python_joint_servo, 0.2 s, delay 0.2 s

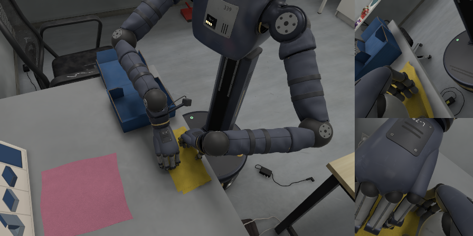R joints 60 7 -82 81 56 -52 11, 492 149 823, -5 2 -100, 44 90 0, 40, tips 15 20 124, 21 74 125, 4 74 125, -12 75 122, -27 77 109. L joints 33 48 -45 102 92 -82 -81, 414 188 826, 6 -4 -100, 44 90 -1, 40, tips 15 -20 124, 21 -75 126, 4 -74 125, -12 -75 122, -27 -76 110. Torso joints 698. Base. Camera 861 469 1633, -49 -41 -77, -69 72 6
right.servo_j([1.044, 0.120, -1.435, 1.408, 0.985, -0.904, 0.185])
right.gripper.move(0.040)
right.move_thumb(0.015, 0.020, 0.124)
right.move_index(0.021, 0.074, 0.125)
right.move_middle(0.004, 0.074, 0.125)
right.move_ring(-0.012, 0.075, 0.122)
right.move_little(-0.027, 0.077, 0.109)
left.servo_j([0.574, 0.844, -0.784, 1.786, 1.608, -1.430, -1.408])
left.gripper.move(0.040)
left.move_thumb(0.015, -0.020, 0.124)
left.move_index(0.021, -0.075, 0.126)
left.move_middle(0.004, -0.074, 0.125)
left.move_ring(-0.012, -0.075, 0.122)
left.move_little(-0.027, -0.076, 0.110)
torso.move(0.698)
base.move(0.000, 0.000, 0.000)

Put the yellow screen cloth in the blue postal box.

right.servo_j([1.037, 0.118, -1.437, 1.403, 0.977, -0.897, 0.185])
left.servo_j([0.568, 0.839, -0.787, 1.777, 1.603, -1.424, -1.425])
left.move_thumb(0.015, -0.019, 0.124)
left.move_index(0.021, -0.075, 0.125)
left.move_little(-0.027, -0.077, 0.110)
